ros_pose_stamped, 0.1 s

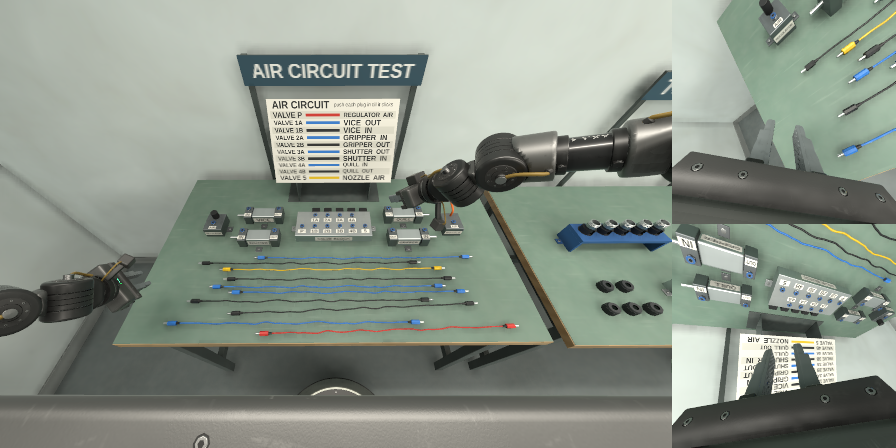R 614 -175 288, 58 34 -74, -53 85 -2, 27. L 427 548 144, 58 11 -81, -60 -62 -51, 26. Base. Head 0 52. Camera 125 1 777, 62 0 -78, 0 -100 0
right_pose: {position: {x: 0.6143, y: -0.1751, z: 0.2885}, orientation: {x: -0.259, y: 0.897, z: 0.091, w: 0.347}}
right_gripper: {position: 0.0270}
left_pose: {position: {x: 0.4266, y: 0.5485, z: 0.1443}, orientation: {x: -0.864, y: 0.398, z: -0.252, w: 0.179}}
left_gripper: {position: 0.0262}
base: {forward: 0.0000, left: 0.0000, turn_left: 0.000}
head: {pan: 0.001, tilt: 0.900}

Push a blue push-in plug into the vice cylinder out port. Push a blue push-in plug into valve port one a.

right_pose: {position: {x: 0.6148, y: -0.1754, z: 0.2879}, orientation: {x: -0.259, y: 0.897, z: 0.092, w: 0.347}}
left_pose: {position: {x: 0.4592, y: 0.4877, z: 0.1377}, orientation: {x: -0.851, y: 0.406, z: -0.296, w: 0.154}}
base: {forward: -0.0001, left: 0.0000, turn_left: 0.000}
